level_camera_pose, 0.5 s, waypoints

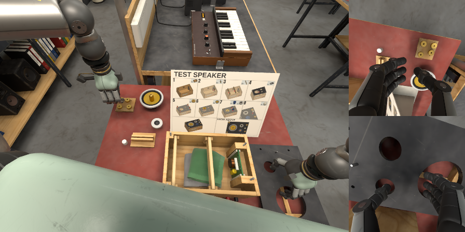R 408 624 104, 0 100 0, 28 0 -96, 72, tips 0 -45 145, 23 44 147, 0 44 147, -23 44 147. L -240 494 399, -1 100 0, -6 0 100, 16, tips 0 24 145, 23 -10 146, 0 -9 146, -23 -8 146. Base. Camera 1474, 0 85 53, 100 0 0
R602656276500600500528500404072t500500500i500500500m500500500r500500500 L440623350499600500494500600016t500500500i500500500m500500500r500500500 B500500500

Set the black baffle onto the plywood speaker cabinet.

R602659276500600500528500404073 L440623350499600500494500600015m500501500
